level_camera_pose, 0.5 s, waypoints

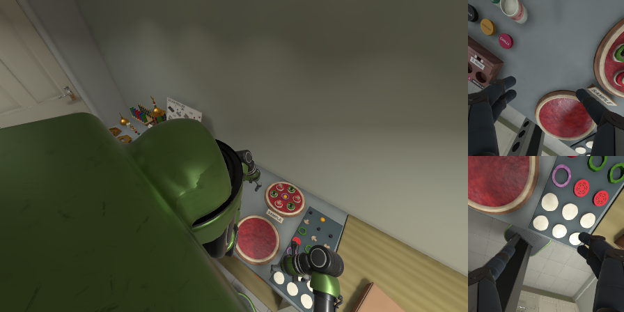R 214 813 149, 4 100 -1, 99 -4 -15, 100, tips 0 -59 146, 12 58 146, -12 58 147. L 70 797 548, -16 99 2, 98 16 -10, 94, tips 0 57 145, 12 -54 147, -12 -55 146. Base. Head 62 45. Camera 1827, 0 71 71, 100 0 0
R554703287504600499599496485100t500500500i500500500m500500500 L517699387484599502598516490094t500500500i500500500m500500500 B500500500 E500500

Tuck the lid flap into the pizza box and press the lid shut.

done
